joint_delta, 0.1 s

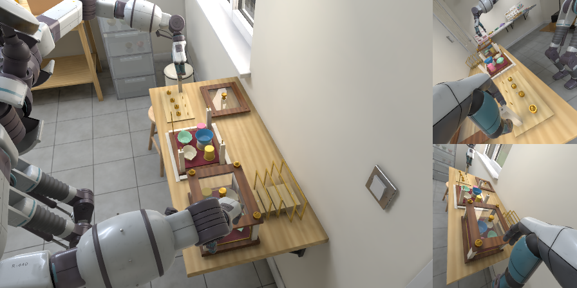R joints 116 88 -91 97 114 -61 -43, 628 -560 237, 0 -1 -100, 71 71 -1, 90, tips 21 3 153, 34 113 154, 9 113 155. L joints 115 69 -105 82 131 -70 -89, 674 470 114, 0 0 -100, 0 100 0, 20, tips 21 -30 153, 23 -86 155, 8 -54 93. Torso joints 461. Base. Camera 479 -1037 1067, 19 69 -70, 97 -25 1

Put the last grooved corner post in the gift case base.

R500500500500500500500501t500500500i500500500m500500500 L500500500500500500500494t500497500i500503500m500500500 B500500500
